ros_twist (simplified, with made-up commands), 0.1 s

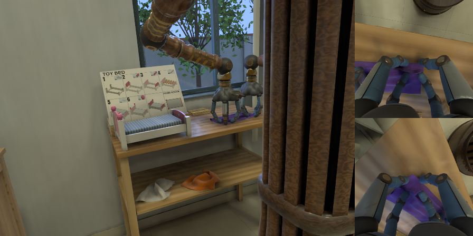R 634 -342 779, 0 1 -100, -15 99 0, 45, tips 0 -32 179, 33 0 179, 0 32 179, -32 0 179. L 604 -155 780, 0 0 -100, -80 60 0, 42, tips 0 31 179, 31 0 179, 0 -31 179, -30 0 179. Base. Camera -446 514 1144, 90 -34 -26, -37 -92 -8

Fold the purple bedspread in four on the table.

right_twist: {linear: {x: 0.001, y: 0.001, z: 0.048}, angular: {x: 0.00, y: 0.00, z: 0.00}}
right_gripper: {position: 0.045}
right_thumb: {thumb_x: 0.000, thumb_y: 0.000, thumb_z: 0.000}
right_index: {index_x: 0.000, index_y: 0.000, index_z: 0.000}
right_middle: {middle_x: 0.000, middle_y: 0.000, middle_z: 0.000}
right_ring: {ring_x: 0.000, ring_y: 0.000, ring_z: 0.000}
left_twist: {linear: {x: 0.001, y: -0.002, z: 0.039}, angular: {x: 0.00, y: 0.00, z: 0.00}}
left_gripper: {position: 0.042}
left_thumb: {thumb_x: 0.000, thumb_y: 0.000, thumb_z: 0.000}
left_index: {index_x: 0.000, index_y: 0.000, index_z: 0.000}
left_middle: {middle_x: 0.000, middle_y: 0.000, middle_z: 0.000}
left_ring: {ring_x: 0.000, ring_y: 0.000, ring_z: 0.000}
cmd_vel: {linear: {x: 0.000, y: 0.000}, angular: {z: 0.00}}
